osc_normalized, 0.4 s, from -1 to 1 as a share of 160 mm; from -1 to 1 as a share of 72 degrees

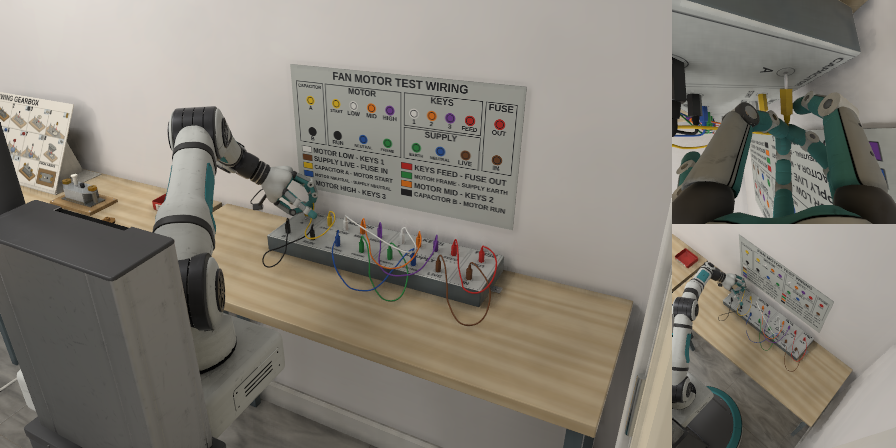R 749 208 100, 45 -67 -59, 66 -20 73, 0, tips 0 -5 133, 29 -10 147, 6 4 134, -5 5 134, -111 -36 129. Base. Camera -489 -626 814, 75 47 -46, 50 -86 -5

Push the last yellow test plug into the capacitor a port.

[0.004, -0.004, -0.027, 0.000, 0.000, 0.000, 0.91, 0.000, 0.000, 0.000, 0.000, 0.000, 0.000, 0.000, 0.000, 0.000, 0.000, 0.000, 0.000, 0.000, 0.000, 0.000, 0.000, 0.000, 0.000]
